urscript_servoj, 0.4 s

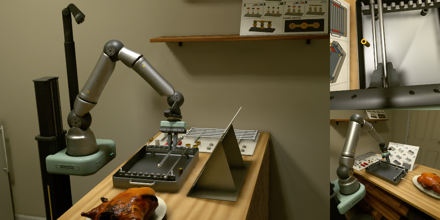R joints -11 25 -9 109 -28 50 111, 520 -57 108, 1 -42 -91, -100 -3 0, 9. Torso joints 497. Base. Camera 1052 -1711 690, -31 92 -23, 95 31 -4
servoj([-0.1994, 0.4420, -0.1507, 1.9081, -0.4898, 0.8714, 1.9376])
rq_move(235)
set_torso([0.497])
set_base([0.000, 0.000, 0.0000])

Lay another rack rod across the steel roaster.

servoj([-0.2193, 0.5149, -0.1708, 1.9333, -0.5190, 0.7844, 1.9996])
rq_move(255)
